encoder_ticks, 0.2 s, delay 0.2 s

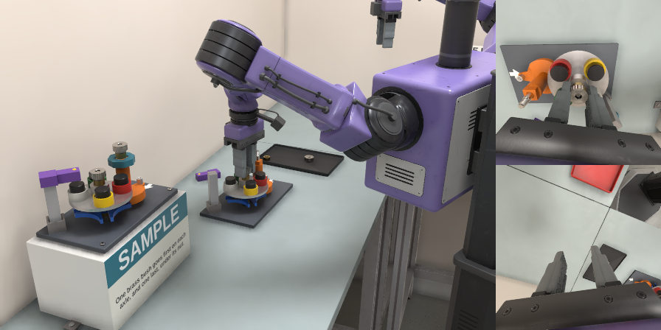R joints 135 66 72 99 -11 -144 36, 449 -349 325, 0 0 -100, -82 57 0, 40. L joints 143 48 32 123 -46 -75 82, 423 232 107, 0 0 -100, -17 99 0, 26. Torso joints 692. Base. Camera -473 1036 653, 68 -61 -41, -68 -74 -1
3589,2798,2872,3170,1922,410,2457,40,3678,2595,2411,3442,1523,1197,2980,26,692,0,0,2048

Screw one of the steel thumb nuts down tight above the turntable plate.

3589,2798,2872,3170,1922,410,2457,40,3579,2678,2529,3441,1487,1093,2392,16,691,0,0,2048
